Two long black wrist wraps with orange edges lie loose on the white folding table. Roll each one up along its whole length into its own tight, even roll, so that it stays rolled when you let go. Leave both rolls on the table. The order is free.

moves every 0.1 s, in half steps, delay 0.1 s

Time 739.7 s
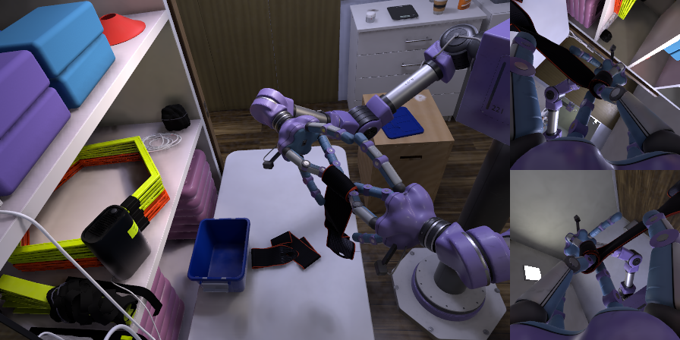C544 R525644399553522418581516557001t500489682i615500677m501510684r384500677 L536645384446523581416483449001t500510682i629500670m500489684r371500670

Li497500501r503500501
Li497500501r502500501
Li498500501m500516492r502500501
Li498500501r502500501
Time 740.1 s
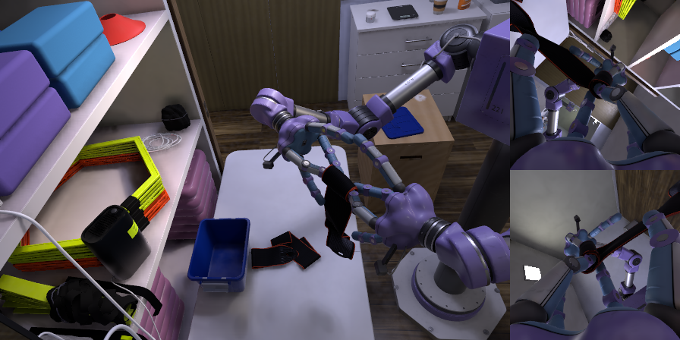C544 R525644399553522418581516557001t500489682i615500677m501510684r384500677 L536645384446523581416483449001t500511682i625500672m500490684r374500672

Lr502500501
Lt500489494i498500502r503500502
Li498500502m500517492
Li497500502r503500502
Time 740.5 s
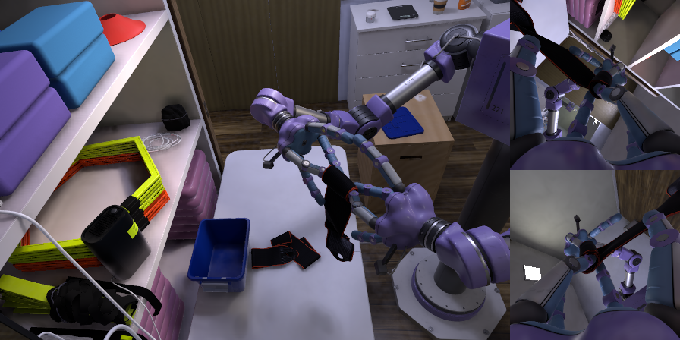C544 R525644399553522418581516557001t500489682i615500677m501510684r384500677 L536645384446523581416483449001t500510681i624500673m500489684r376500673

Lt500488494i497500501r504500502
Lm500517492
Li498500501r504500502
Lt500490495i500500501m500513494r501500501
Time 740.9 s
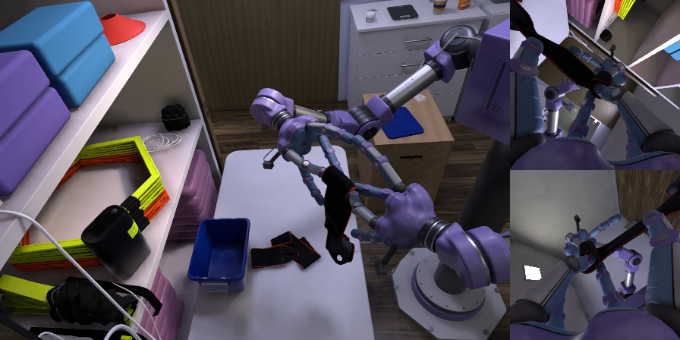C544 R525644399553522418581516557001t500489682i615500677m501510684r385500677 L536645383446523581416483449001t500511682i620500675m500490684r378500674

Li504500498r497500498
Li507500496r494500497
Li507500496r494500496
Li506500496r494500497
hold
